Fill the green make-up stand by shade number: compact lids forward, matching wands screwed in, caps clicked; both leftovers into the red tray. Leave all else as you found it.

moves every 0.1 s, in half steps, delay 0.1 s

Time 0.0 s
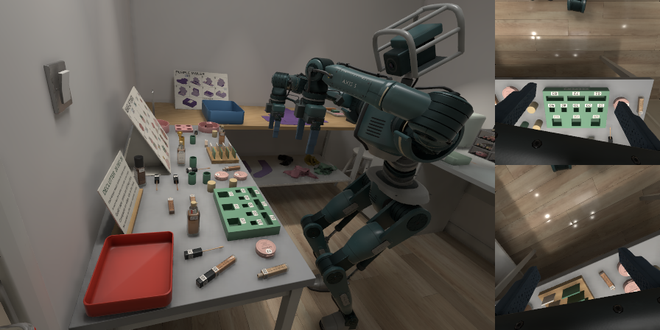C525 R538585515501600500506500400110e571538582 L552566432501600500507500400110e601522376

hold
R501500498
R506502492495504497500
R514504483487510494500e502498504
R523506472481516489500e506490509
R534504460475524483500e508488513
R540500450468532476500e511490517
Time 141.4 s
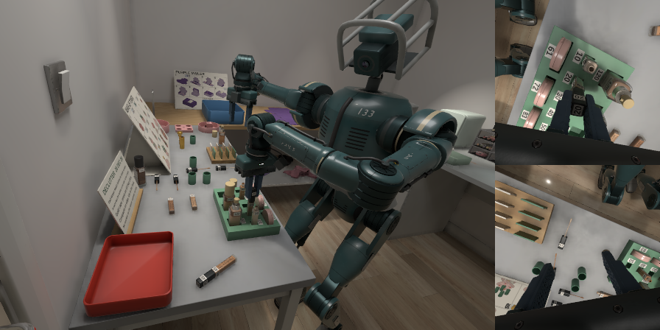C525 R500571492501600500579500438068e515542561 L516602411500600500406500467017e571555361

L498500499499608502500
L498502499499608502500
L498502499499608502500e498486499
L498502499499608502500
L500502500499606502500
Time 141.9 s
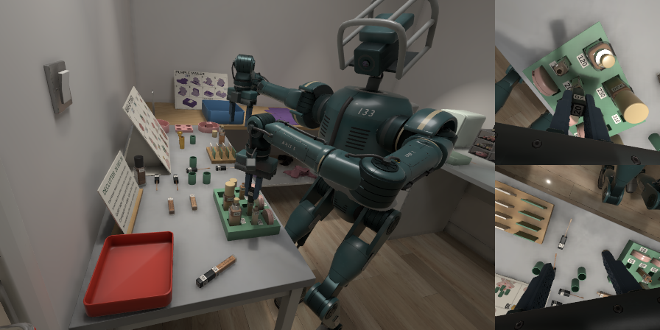C525 R501571492501600500579500438068e515543561 L516602411500600500422500562017e571553360

L500502500500608500500
L500502500500608500500
L500502500500608500500
L500502500499604502500e501492498
L501502498500588500500
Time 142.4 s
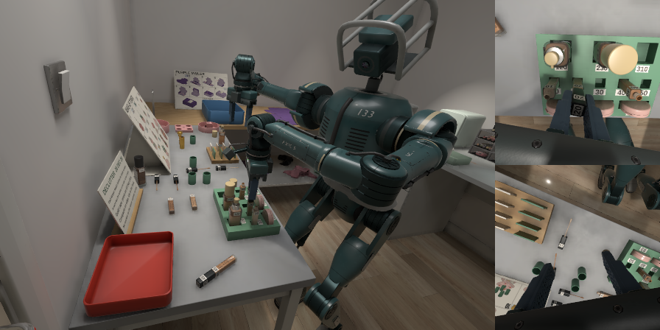C525 R501571492501600500579500438068e515542561 L516602411500600501520499598017e571552360

L501500498500566500511
L500500500498536499500
L500500500
hold
L500500500500496500500
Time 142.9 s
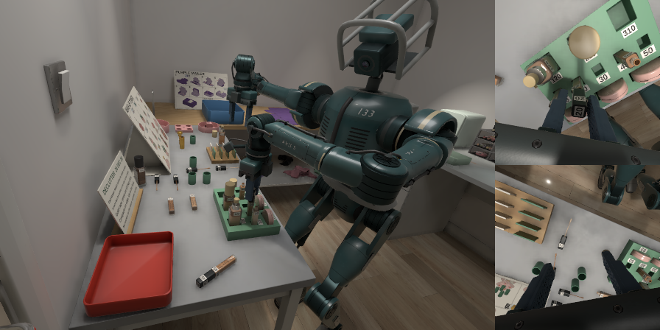C525 R501571492501600500579500438068e515542561 L516602411501600501549499587028e571552360

L500500500500476500500
L500500500500452500500
L500500500500426500500
L500500500500406500500
L500500500500398500500e500502500
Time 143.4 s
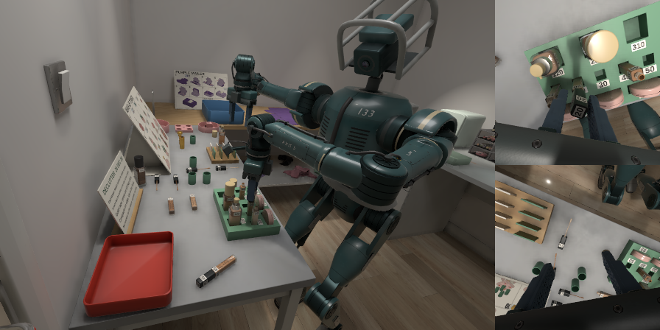C525 R501571492501600500579500438068e515542561 L516602411500600501508499600028e571553360

L500500500500396500500
L500500500500396500500
L500500500500396500500e500500500
L499500502500396500500
L500500500500396500500
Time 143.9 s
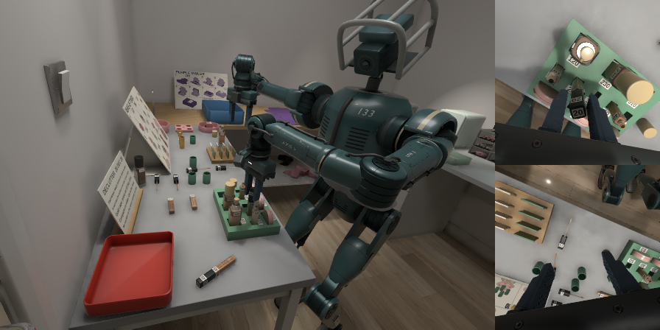C525 R501571492501600500579500438068e515542561 L516602411500600500417500555028e571553360

L500500500500396500500
L500500500501396498500
L500500500501396498500e500498500
L500500500500396500500
L501500498498396499500
